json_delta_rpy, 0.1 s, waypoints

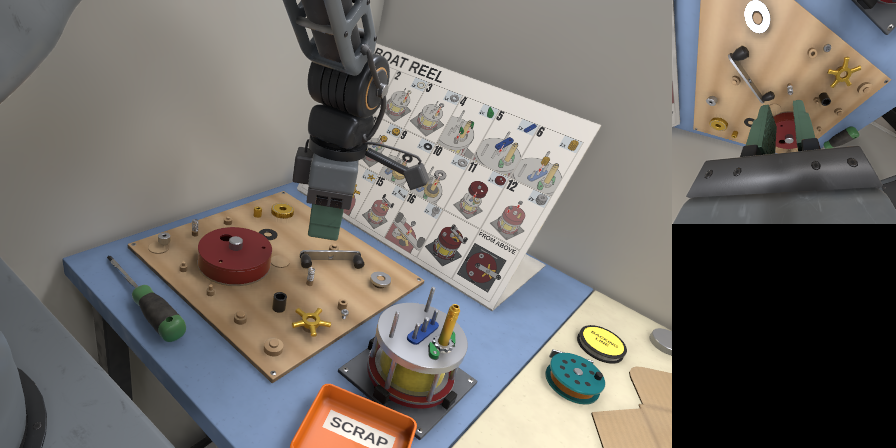R 526 71 97, 0 0 -100, -80 -61 0, 24. Base. Camera 58 -277 455, 70 49 -52, 64 -75 15

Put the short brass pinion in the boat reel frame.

{"arm": {"position": {"x": 17.3, "y": 82.4, "z": -16.2}, "rotation": {"roll": 0.4, "pitch": -0.2, "yaw": 17.5}}, "base": {"forward": -0.1, "left": 0.0, "turn_left": 0.1}}
